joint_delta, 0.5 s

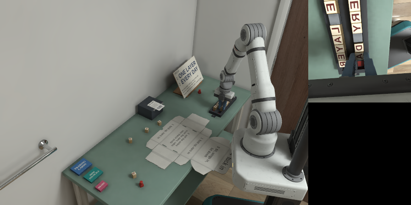R joints 68 35 123 0 23 47, 221 -403 40, -1 1 -100, -91 42 1, 17. Torso joints 516. Base. Camera 365 1089 1123, 15 -79 -59, -98 -19 1

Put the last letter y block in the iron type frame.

R497484503500513502514 B500500500
